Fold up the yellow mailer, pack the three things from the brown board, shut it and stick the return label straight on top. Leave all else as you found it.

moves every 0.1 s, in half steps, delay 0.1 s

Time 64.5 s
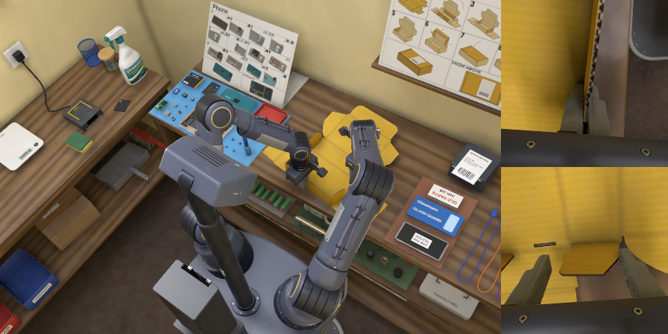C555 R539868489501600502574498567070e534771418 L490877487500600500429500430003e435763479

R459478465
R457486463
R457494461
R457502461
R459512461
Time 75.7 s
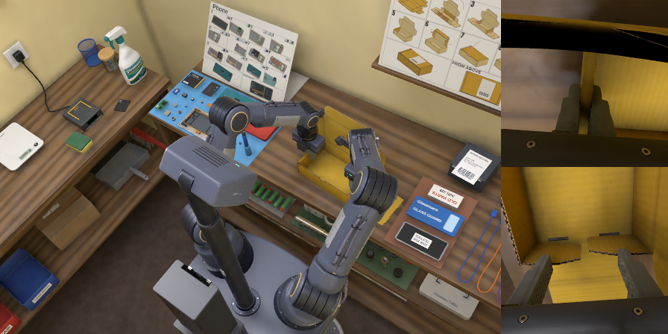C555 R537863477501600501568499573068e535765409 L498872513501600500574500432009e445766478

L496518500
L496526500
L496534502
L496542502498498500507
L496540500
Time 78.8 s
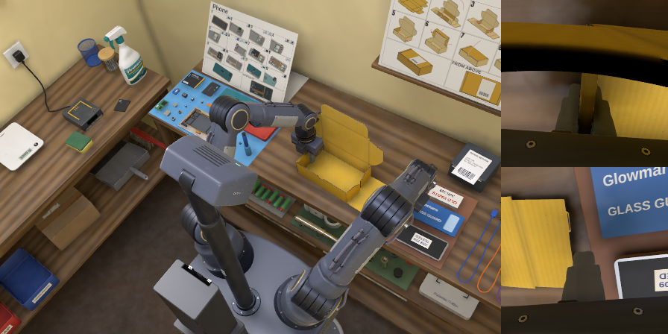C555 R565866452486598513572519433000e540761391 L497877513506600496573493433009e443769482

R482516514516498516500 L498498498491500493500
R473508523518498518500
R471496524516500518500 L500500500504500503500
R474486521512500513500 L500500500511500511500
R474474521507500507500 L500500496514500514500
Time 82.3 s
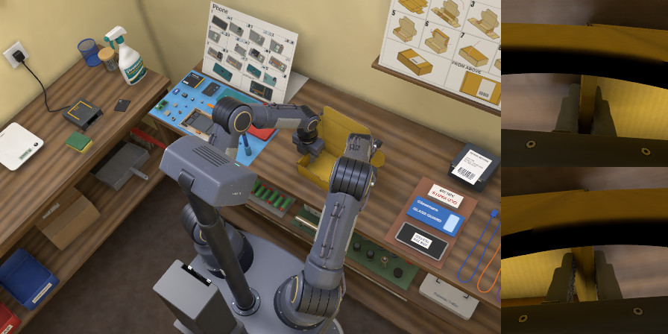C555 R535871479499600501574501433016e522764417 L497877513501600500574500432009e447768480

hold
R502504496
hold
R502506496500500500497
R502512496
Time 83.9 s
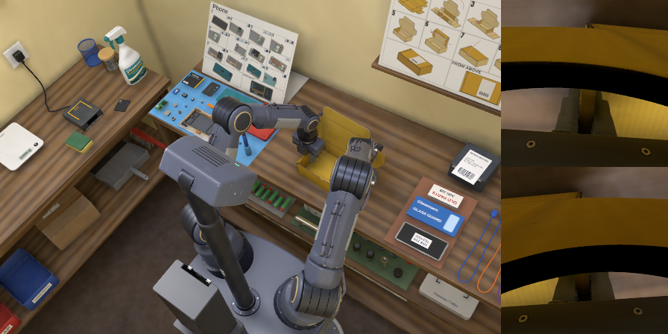C555 R536877478500600500574500433009e523767420 L497877513501600500574500432009e447768479

R502506496 L500504496
R502504496 L500502496
hold
R498492498 L498492498
R498472498 L498484498
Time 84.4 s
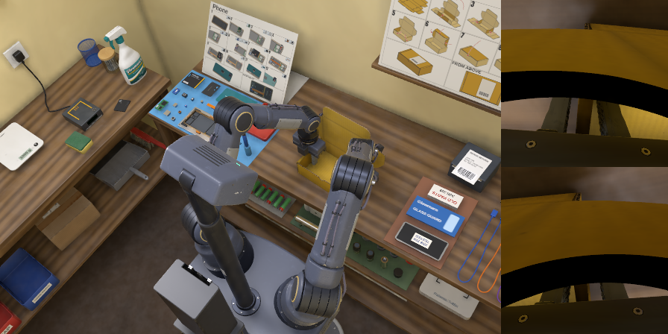C555 R537877478500600500574500433026e523767420 L498878513500600500574500432026e447768479

R500452496 L498476498
R503430492 L500468498
R508416483500498500500 L500460500
R519418459500480500500 L498454500500508496500
R532430436500458500540 L494452501499520494500
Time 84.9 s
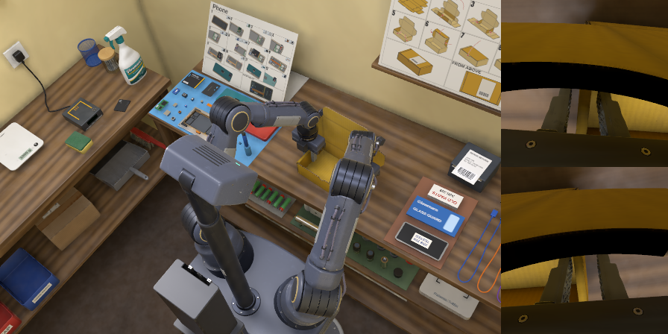C555 R537864476500600500574500433026e522761413 L497871513500600500574500432026e445766478

R546452416500442500540 L490450503501540488500
R555472409500434500540 L489450505502556482500
R565490405498430500540 L481454510502566480500
R568500411498430500540 L477458513502568480500
R574506414498430498540 L474460517501570478500
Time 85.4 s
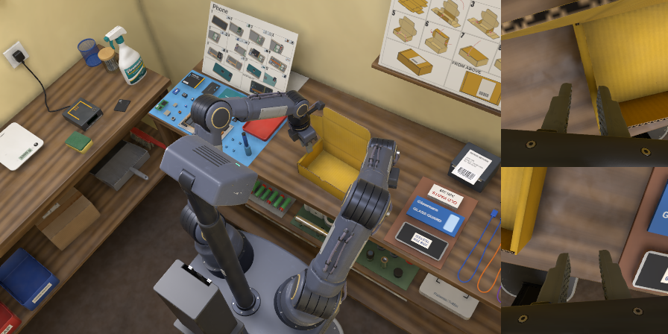C555 R549853456500600501597500476037e528754392 L495859514512599499544494410026e431761478

R575510418500430498540 L470462518501570478500
R575512420500430500528 L468466520501570478500
R571512425500430500500 L470470518502568480500
R564510432498428500500 L472474518502570480500
R552508445500428498500 L477478513499570478500
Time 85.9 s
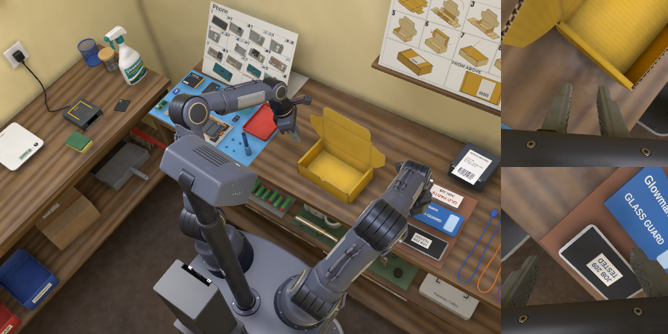C555 R570856434500600501591500542094e535755377 L487849520527595486477493403026e414763483

R539506457500428498500 L481484510499570478500
R528504468500434498500 L485488508502564480500
R516502482500458500500 L492494503501540488500
L496498498502516496500
hold
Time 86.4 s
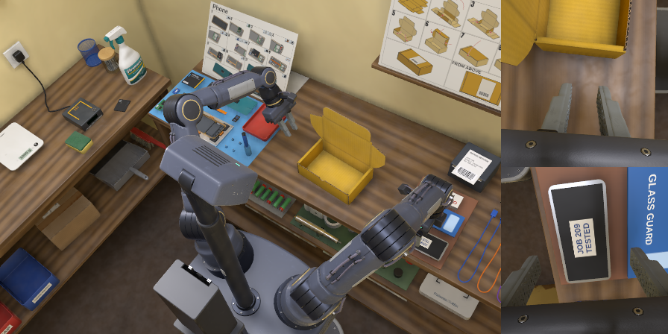C555 R578858426500600500558500581094e537756374 L484846522531591472433500426026e410768488

L498498498500500500500
hold
hold
L500500498
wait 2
L500502498
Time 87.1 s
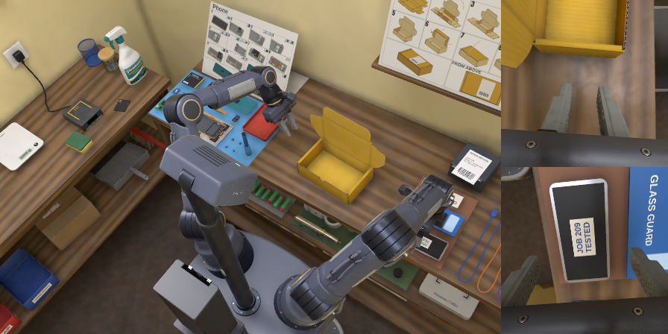C555 R578858426500600500559500581094e537756374 L484846522531591472433500426026e410768488

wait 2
L498498498
hold
R498508500500500500490
R496522500
R494542499
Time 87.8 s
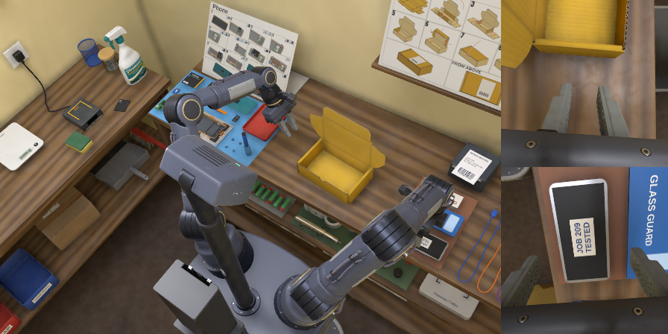C555 R578858426500600500559500581094e538756374 L484846522531591472433500426026e410768489

R494560497
R494564499
R496554498
R498538498
R500524498
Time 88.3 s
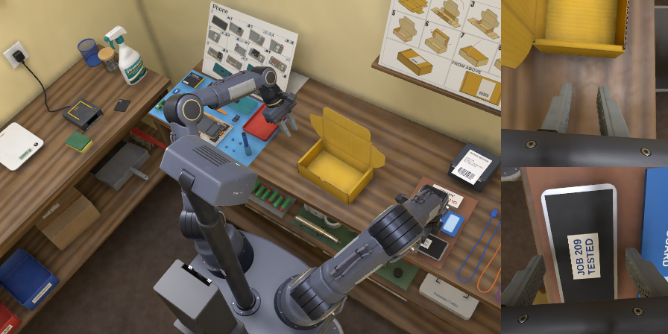C555 R577873426500600500559500581084e543761380 L484846522531591472433500426026e410768488

R500512498
hold
hold
R498498498500500500481
hold
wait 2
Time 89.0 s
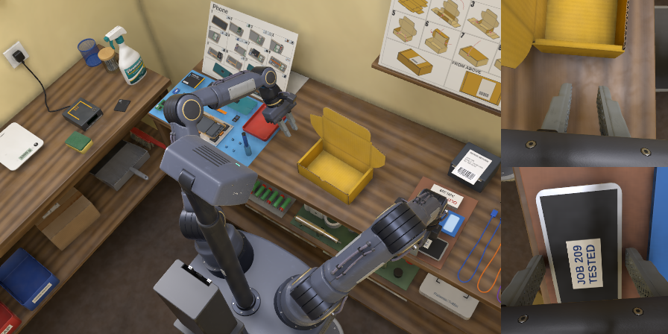C555 R577875426500600500559500581084e544761381 L484846522531591472433500426026e410768488

hold
hold
hold
hold
R498480500500500498490
R495460505
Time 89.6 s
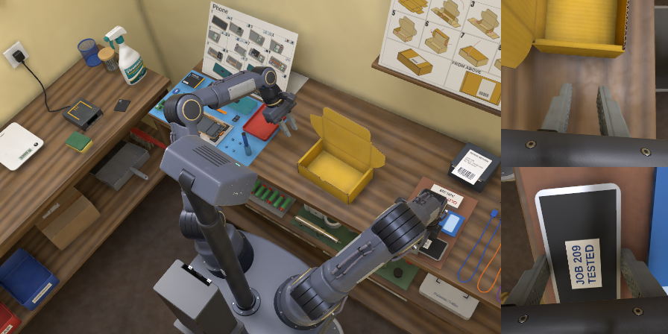C555 R577874426500600500559500581072e544761380 L484846522531591472433500426026e410768488

R482440518500502500500
R466430536500504502500
R443428565500506500500
R424436588500506500500
R411456597500506500500
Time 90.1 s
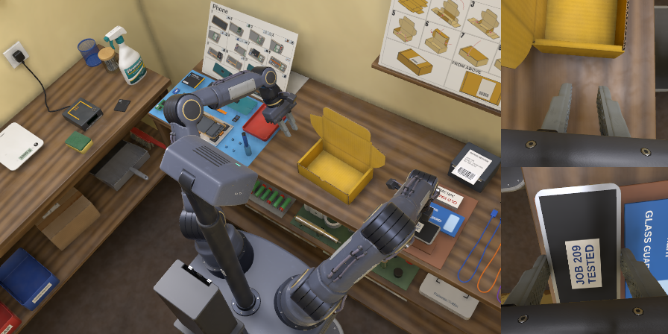C555 R567858438501600500562500579072e537756380 L484846522531591472433500426026e410768488

R405474600500506500500
R404486602500504500500
R400492607500504500500
R402496605502506500500
R402498605502506500500
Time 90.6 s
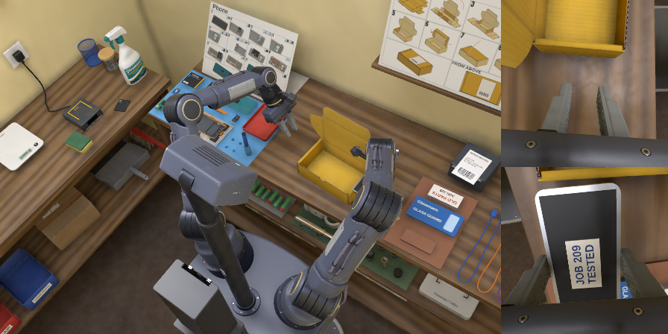C555 R542855465501600500565500576072e532758397 L484846522531591472433500426026e410768488

R406498602502504502500
R408498602500504502500
R413500593
R427506579
R450518554502500500500
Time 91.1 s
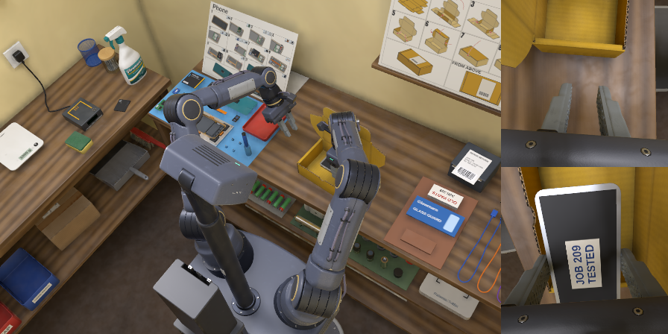C555 R520855490500600499568501574072e524766418 L484846522531591472433500426026e410768488

R472528532
R488520514
hold
hold
hold
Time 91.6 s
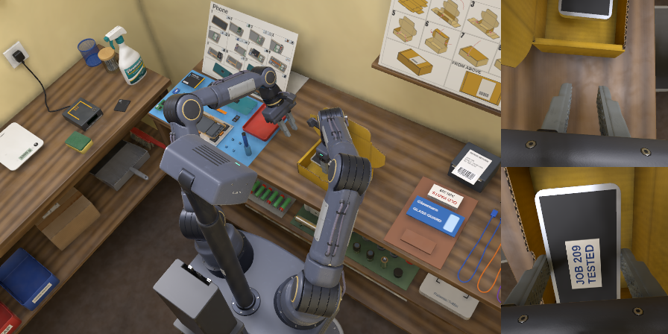C555 R516859495500600500568500574072e522769423 L484846522531591472433500426026e410768488

hold
hold
R502498496
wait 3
R502516498
R504534498
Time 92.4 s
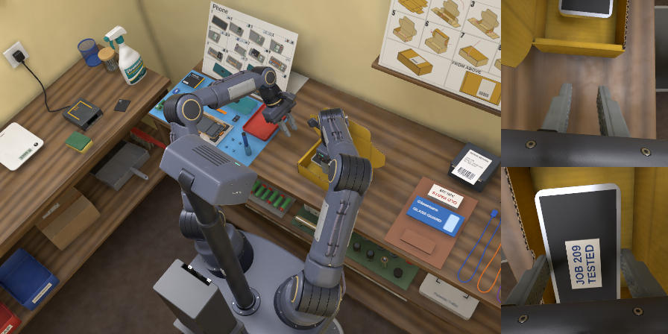C555 R516859494500600500568500574072e522768423 L484846522531591471433500426026e410768488

R506556499
R506566501
R506562499
R504550498
R502530498
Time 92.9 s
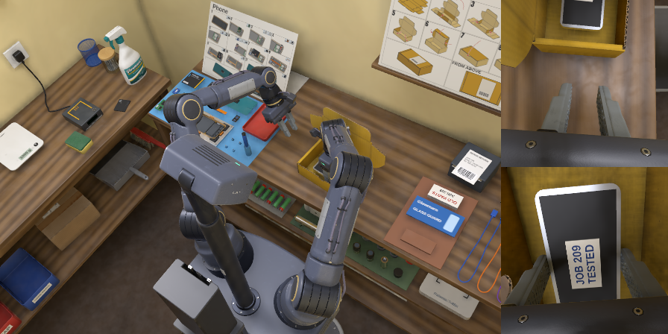C555 R518875495500600500568500574072e523775429 L484846522531591472433500426026e410768488

R500516498502498500510
R500506498500498500509
R500502498500500500500
hold
hold
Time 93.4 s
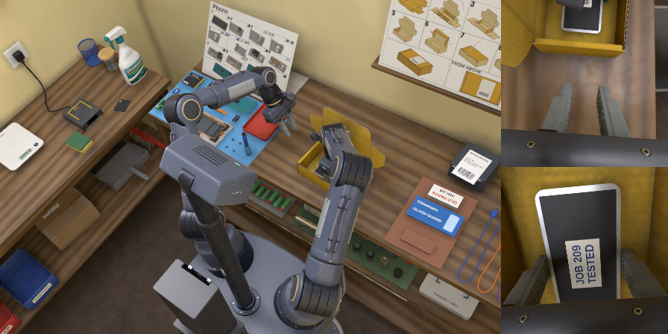C555 R518878495500600500567500574081e524776430 L484846522531591472433500426026e410768488

R500498498
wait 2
R500472498
R500444496
R501414492
R510406481
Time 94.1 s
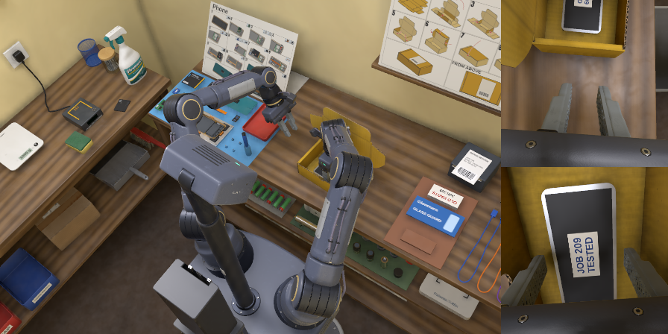C555 R518868494500600500567500574081e523772426 L484846522531591471433500426026e410768488

R535416453
R562440426500500500519
R579466406
R587482401
R587490401498498500500
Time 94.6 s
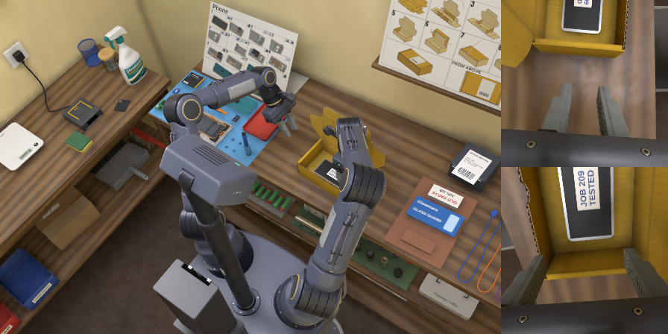C555 R530855479500600501567499574081e528762411 L484846522531591471433500426026e410768488

R589492405498496500500
R596494412500494500500
R605496423500494500500
R614500440
R621504453500496500500
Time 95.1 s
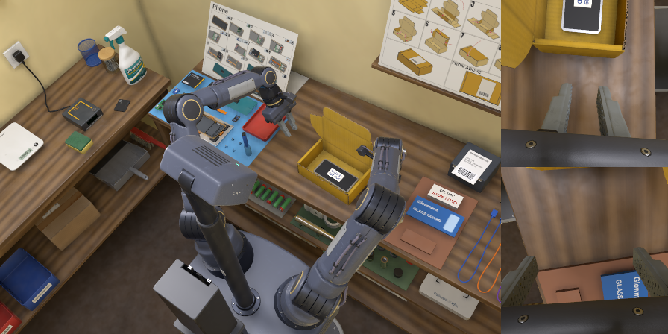C555 R558854456500600500564500577100e537758390 L484846522531591472433500426026e410768489

R618508463500494498500e532520498
R617510466500494498500e533524506
R601510472
R585510473500496500500
R564510480500494500500
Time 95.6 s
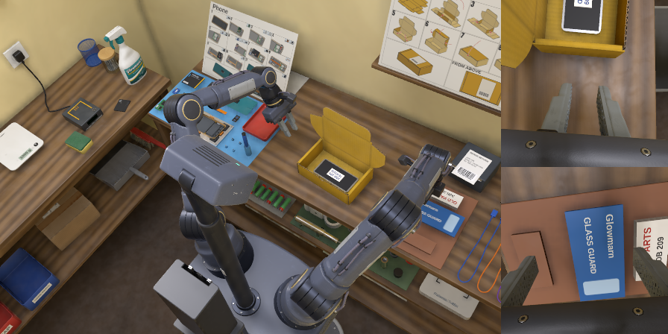C555 R586856448500600500561500579100e545764390 L484846522531591472433500426026e410768488

R544506485500494498500
R523502491
hold
R500498500
hold
R498502500500500500490
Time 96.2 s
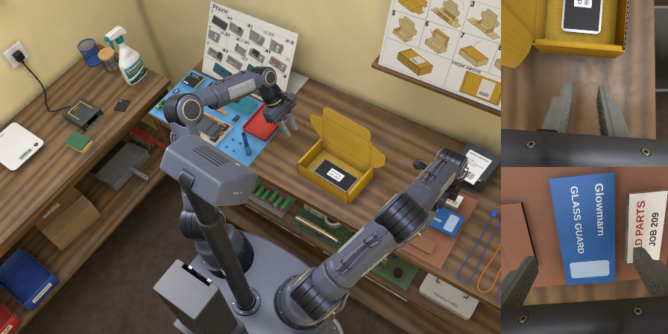C555 R592857446501600500559500581100e548766390 L484846522531591472433500426026e410768488

R498516500
R498532498
R500552498
R500562498
R500560498
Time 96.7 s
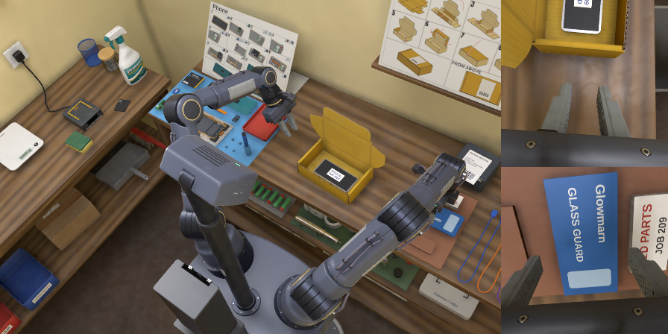C555 R592867447500600500559500581090e550769392 L484846522531591472433500426026e410768488

R500546498
R500530498
R498518498500500500483
R500506500
hold
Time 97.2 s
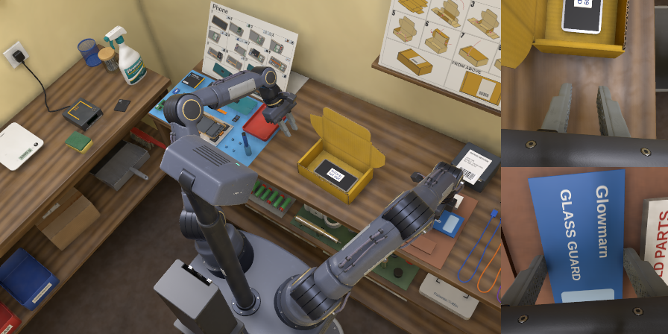C555 R592874447500600500559500581079e553772394 L484846522531591472433500426026e410768488

R500504502
hold
R500504500500500500490
hold
R498500500
R498484500
R492464501
R472442505502502500500
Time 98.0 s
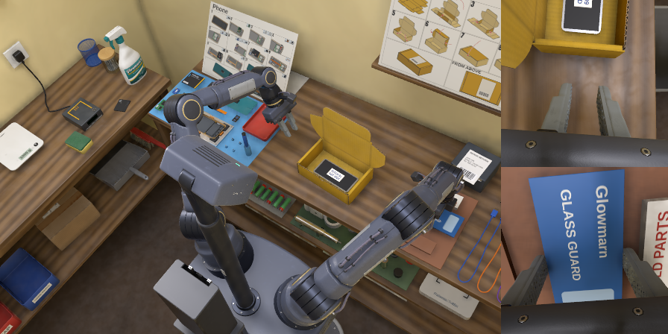C555 R592874447500600500559500581078e552772394 L484846522531591472433500426026e410768489

R447432512502504500500
R416432520500506500500
R389438530498506500500
R371454534498506500500
R365472537
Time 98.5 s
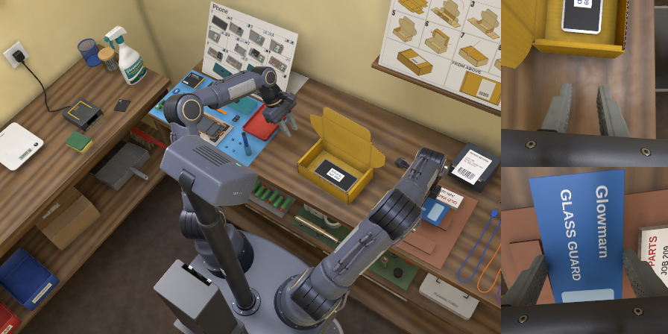C555 R573857452501600500562499578078e540761390 L484846522531591472433500426026e410768488

R365484547500504502500
R374492558500506502500
R380496577500506502500
R390498592500506500500
R399500601
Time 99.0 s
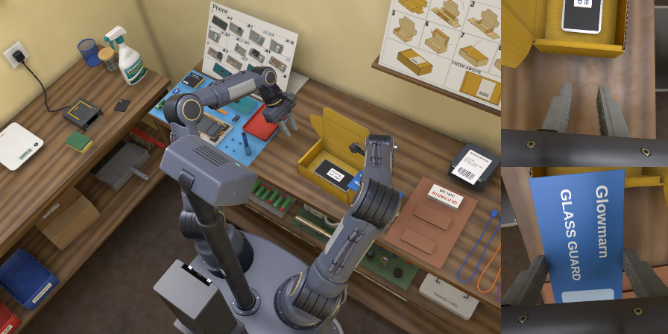C555 R541854468500600500566500575078e531759401 L484846522531591472433500426026e410768488

R403500600502504500500
R414502591
R427506579
R450518556
R470528534
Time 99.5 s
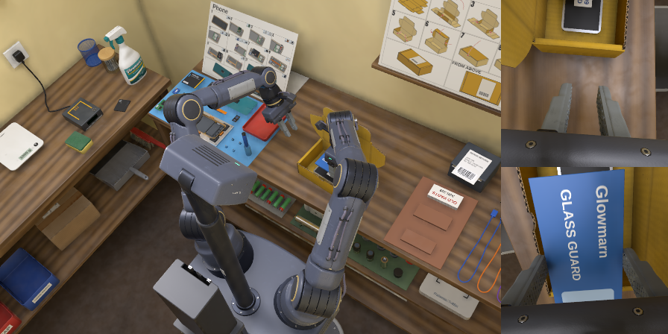C555 R519856491501600500567500574078e522766420 L484846522531591472433500426026e410768488

R487522512
hold
hold
R502498498
R500502500
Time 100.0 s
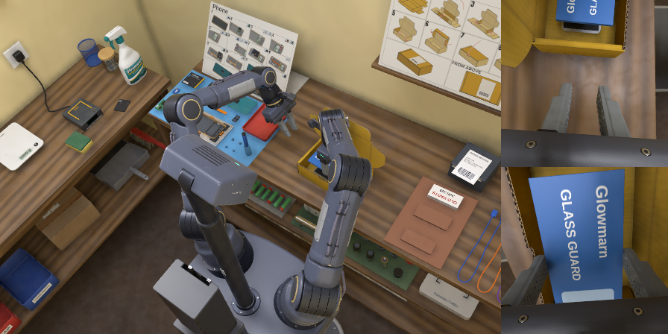C555 R517859494501600500567499574078e522768422 L484846522531591472433500426026e410768488

R502514500
R502530500
R504550500
R504560502
R504558500
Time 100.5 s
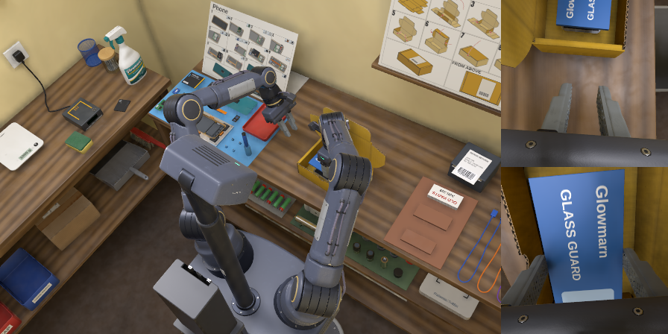C555 R517867494501600500567500574078e523772426 L484846522531591472433500426026e410768488

R502546500
R502528498
R500514498500500500510
R500506498
hold
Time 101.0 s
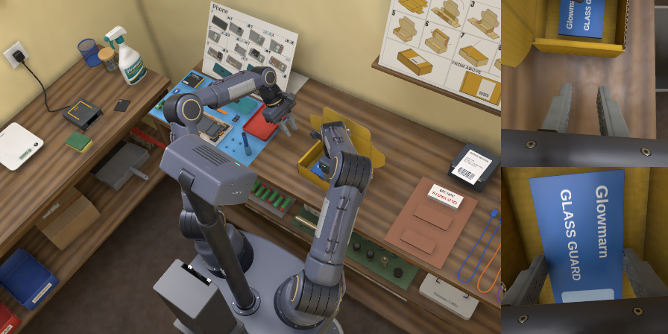C555 R518875495500600500567500574078e523775429 L484846522531591472433500426026e410768488

hold
hold
hold
hold
hold
R500470498
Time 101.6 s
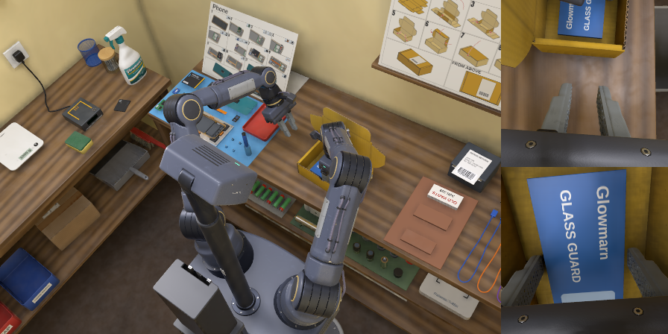C555 R518876495501600500567500574088e523775429 L484846522531591471433500426026e410768488

R499440494
R506410487
R518406470
R547426442
R574452412500500500482
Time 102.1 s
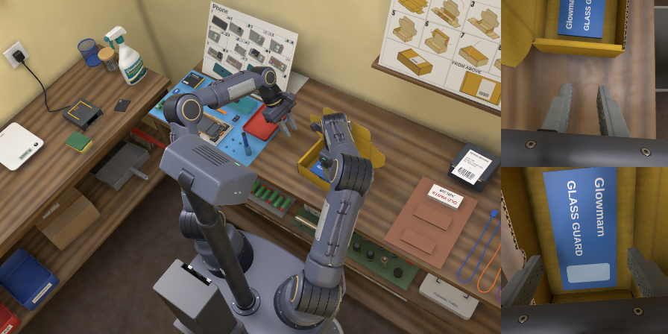C555 R520859491501600500567499574088e524766418 L484846522531591471433500426026e410768488

R590476394
R594486392
R596490398500498500500
R602492409498496500500
R616496440498496500500
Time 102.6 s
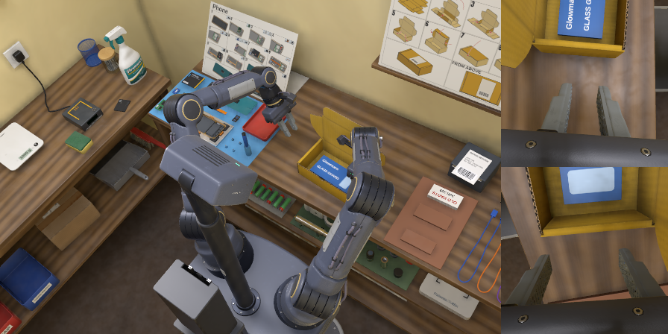C555 R543854466501600501567499575070e533758395 L484846522531591471433500426026e410768488

R626500473500496500500
R633504500500494500500
R636506510
R635510514500496498500
R630512510500496498500
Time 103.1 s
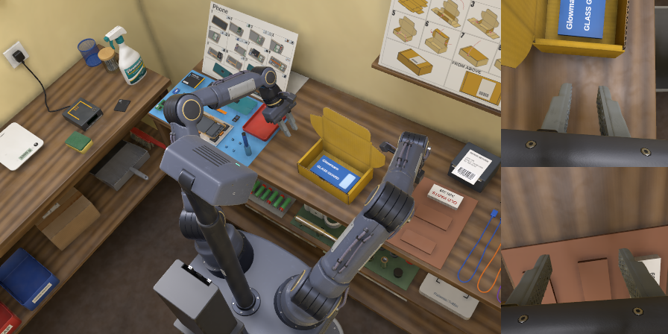C555 R572854462500600500564500577070e542764396 L484846522531591472433500426026e410768488

R612514507500494498500
R593514505500494500500
R571510505
R551506504502496498500
R526502501
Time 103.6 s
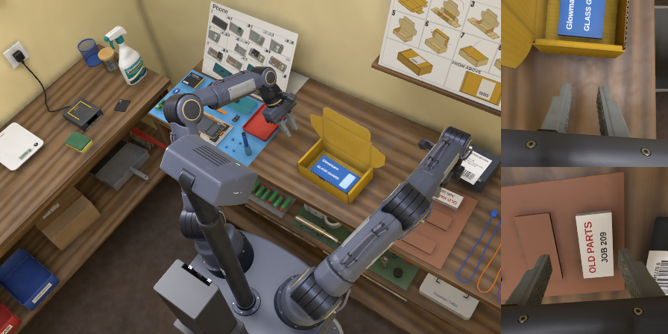C555 R600858464499600500560501580070e554778404 L484846522531591472433500426026e410768488

hold
R500498500500500500500
hold
hold
hold
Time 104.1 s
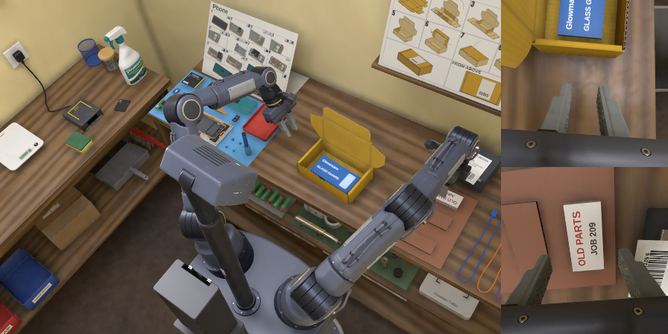C555 R603858464500600500559500581070e555781405 L484846522531591472433500426026e410768488

hold
R498498498
R496498498
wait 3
R500516498500500500490
R502534498
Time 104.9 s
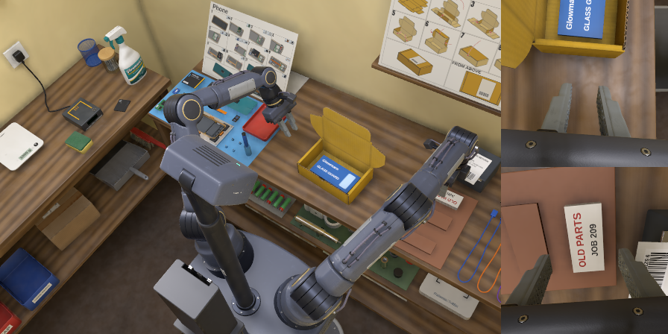C555 R603858464500600500559500581070e555780405 L484846522531591472433500426026e410768488

R502554498
R502562498
R500558498
R500548496
R500530498
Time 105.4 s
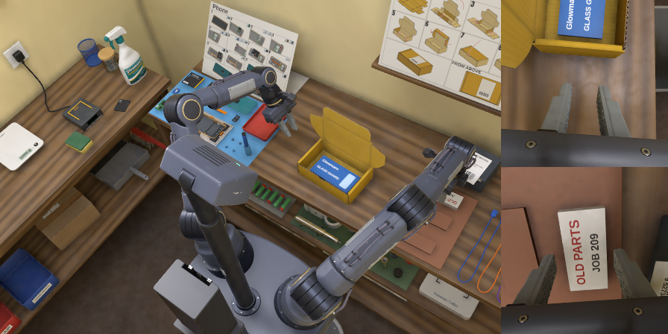C555 R603872464500600500559500581060e558786407 L484846522531591472433500426026e410768488

R500518498
hold
hold
R498498498500500500481
hold
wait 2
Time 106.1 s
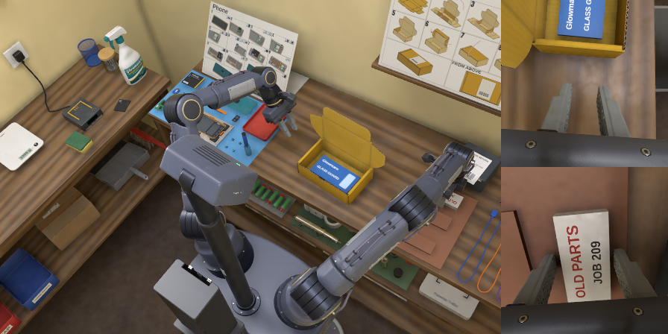C555 R603876464500600500559500581060e558787407 L484846522531591472433500426026e410768488

hold
hold
hold
hold
R498480498
R492462499500500498490
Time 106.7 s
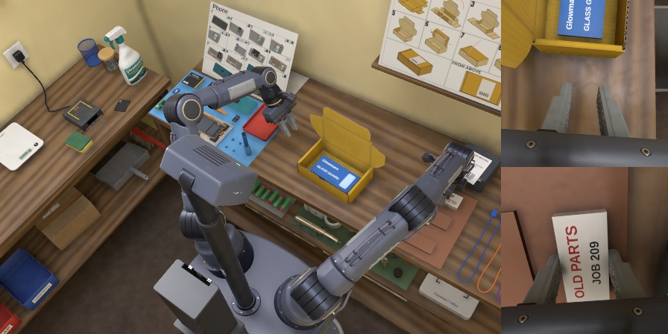C555 R603875464500600500559500581047e558786407 L484846522531591472433500426026e410768488

R473444497
R449438494500502500500
R416436492500504500500
R388440491500506500500
R374452489500506502500
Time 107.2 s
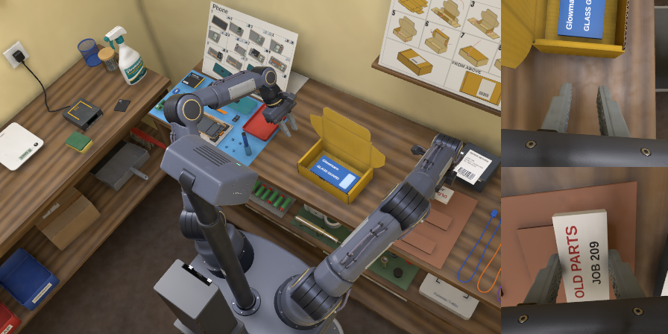C555 R588860463501600500561499579046e549772401 L484846522531591471433500426026e410768488

R370464488500504502500
R367478486500504502500
R362486489500504500500
R366492506498506502500e450468500
R375494531
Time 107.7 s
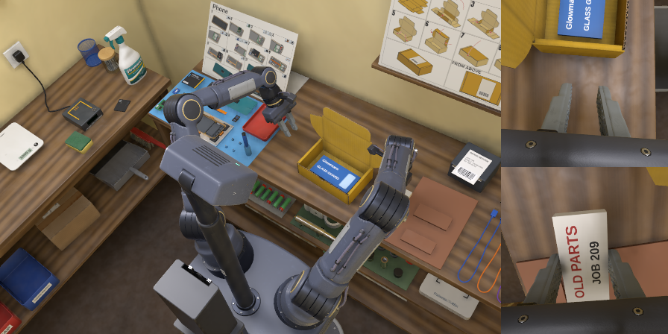C555 R557855461501600501564499577046e538760394 L484846522531591471433500426026e410768488

R382498561500504502500
R395498581500504500500
R403498594500504500500
R409500596
R420502586502502500500
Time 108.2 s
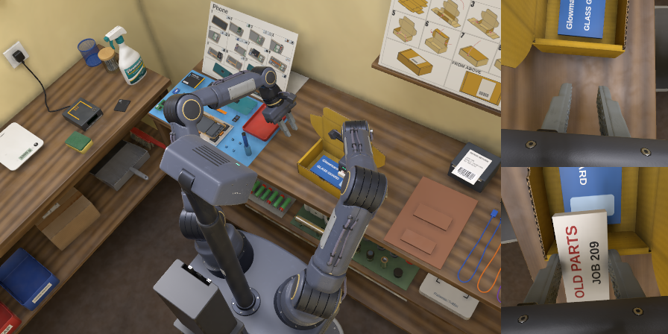C555 R530854479500600499567500574046e528760407 L484846522531591472433500426026e410768488

R432506573
R454518550
R469528530
R487522512
hold
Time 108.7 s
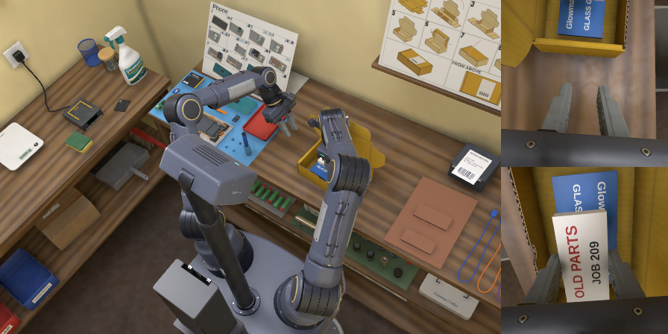C555 R516859494501600500567500574046e521768423 L484846522531591472433500426026e410768488

hold
hold
R502498498
hold
R504498498
R504498498
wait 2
